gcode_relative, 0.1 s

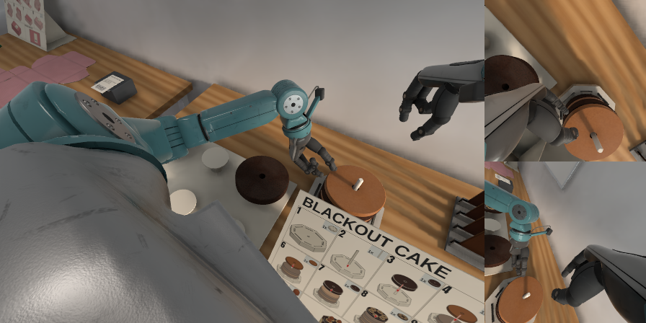R 501 119 1197, 0 0 -100, 58 82 0, 16, tips 15 25 125, 15 69 125, 7 43 75. L 469 211 988, 32 -84 -44, 16 -41 90, 18, tips 15 -25 124, 15 -72 125, 7 -43 74. Base. Head 52 52. Camera 78 59 1485, 38 48 -79, 79 -62 0

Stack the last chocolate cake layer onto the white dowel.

T1 G91 G1 X0.0 Y0.0 Z0.0 A0.0 B0.0 C0.0 S16.3
T2 G91 G1 X0.0 Y0.0 Z0.0 A0.0 B0.0 C0.0 S18.4
